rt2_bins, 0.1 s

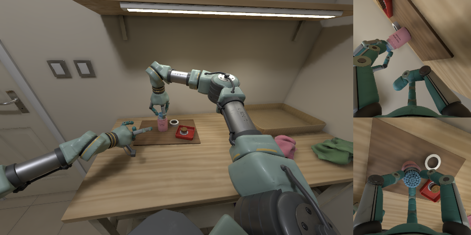R 602 -363 121, 17 -15 -97, -72 -69 -2, 37, tips 0 -27 146, 24 14 147, -22 13 147. L 576 -209 81, 39 -82 -42, -18 38 -91, 91, tips 0 -27 98, 58 -33 147, -58 -33 147. Base. Head -39 31. Camera 96 -58 454, 66 -54 -52, -63 -77 0

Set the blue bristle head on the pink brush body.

0 128 128 137 128 128 128 175 128 126 128 130 129 128 125 129 128 124 115 128 128 128 128 91 128 128 128 128 128 128 128 128 128 128 128 128 128 128
